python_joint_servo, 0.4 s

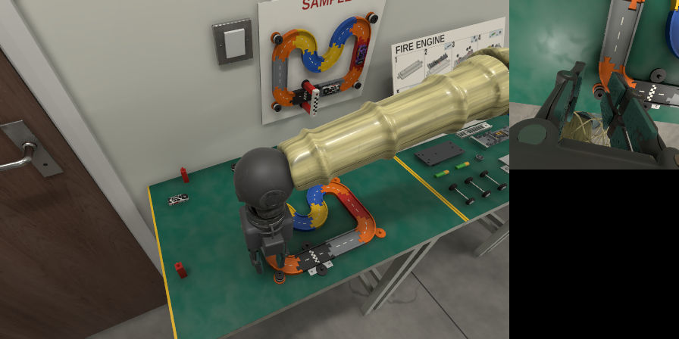R joints 116 22 77 122 -71 -76 -90, 513 81 65, -1 0 -100, 9 -100 0, 31. Torso joints 450. Base. Camera 260 127 583, 69 -9 -72, -18 -98 -5
arm.servo_j([2.021, 0.392, 1.343, 2.136, -1.231, -1.320, -1.574])
arm.gripper.move(0.031)
torso.move(0.450)
base.move(0.000, 0.000, 0.000)

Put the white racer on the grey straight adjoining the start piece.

arm.servo_j([2.023, 0.234, 1.288, 1.857, -1.178, -1.305, -1.190])
arm.gripper.move(0.032)
